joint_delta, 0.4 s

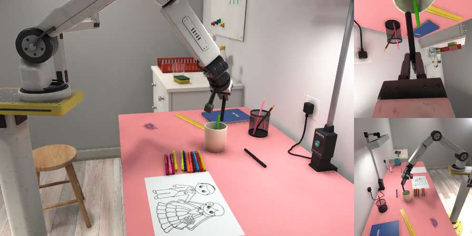R joints -14 50 92 80 39 -122, 632 251 207, 22 70 -68, -94 34 4, 11. Camera 529 -781 502, -6 94 -35, 100 6 1

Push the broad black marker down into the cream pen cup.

R514551503547555475489
